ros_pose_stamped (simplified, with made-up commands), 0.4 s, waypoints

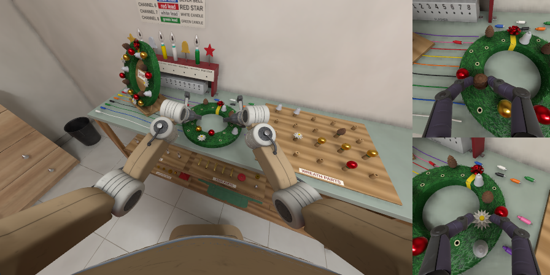R 601 -131 77, 70 11 -71, 16 -99 0, 29, tips 0 -22 146, 0 24 146. L 615 71 83, 69 -15 -71, -21 -98 0, 22, tips 0 18 145, 0 -20 146. Base. Head 0 50. Camera 101 0 541, 64 0 -77, 0 -100 0
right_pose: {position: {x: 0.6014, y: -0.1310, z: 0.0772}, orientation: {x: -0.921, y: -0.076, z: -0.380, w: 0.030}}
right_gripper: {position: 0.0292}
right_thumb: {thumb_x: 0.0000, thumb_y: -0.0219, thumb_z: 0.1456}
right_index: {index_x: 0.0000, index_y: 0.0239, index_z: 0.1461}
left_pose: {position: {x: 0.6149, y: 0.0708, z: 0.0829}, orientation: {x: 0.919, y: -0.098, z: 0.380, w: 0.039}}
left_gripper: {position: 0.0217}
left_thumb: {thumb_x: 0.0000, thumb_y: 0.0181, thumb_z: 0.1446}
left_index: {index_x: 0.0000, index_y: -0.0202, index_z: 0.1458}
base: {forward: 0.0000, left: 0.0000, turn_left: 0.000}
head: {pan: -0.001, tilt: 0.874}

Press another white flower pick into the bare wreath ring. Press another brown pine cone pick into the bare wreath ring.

right_pose: {position: {x: 0.6015, y: -0.1305, z: 0.0727}, orientation: {x: -0.921, y: -0.076, z: -0.381, w: 0.030}}
right_gripper: {position: 0.0143}
right_thumb: {thumb_x: 0.0000, thumb_y: -0.0060, thumb_z: 0.1397}
right_index: {index_x: 0.0000, index_y: -0.0001, index_z: 0.1372}
left_pose: {position: {x: 0.6147, y: 0.0704, z: 0.0787}, orientation: {x: 0.919, y: -0.099, z: 0.381, w: 0.039}}
left_gripper: {position: 0.0068}
left_thumb: {thumb_x: 0.0000, thumb_y: -0.0119, thumb_z: 0.1286}
left_index: {index_x: 0.0000, index_y: 0.0264, index_z: 0.1154}
base: {forward: 0.0000, left: 0.0001, turn_left: 0.000}
